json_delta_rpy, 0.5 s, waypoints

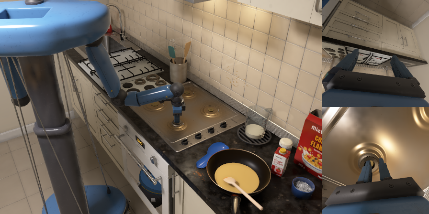R 77 -631 32, 19 -1 -98, 98 -4 19, 23. L 464 224 198, 45 -42 -79, 73 68 5, 94. Base. Camera -1376 -499 1066, 84 -2 -55, -4 -100 -2

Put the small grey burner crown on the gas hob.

{"right": {"position": {"x": 2.1, "y": 1.4, "z": 17.2}, "rotation": {"roll": -0.1, "pitch": 0.3, "yaw": 0.7}, "grip": 0.28}, "left": {"position": {"x": 0.0, "y": 0.1, "z": -0.1}}, "base": {"forward": 0.1, "left": -0.2, "turn_left": 0.0}}
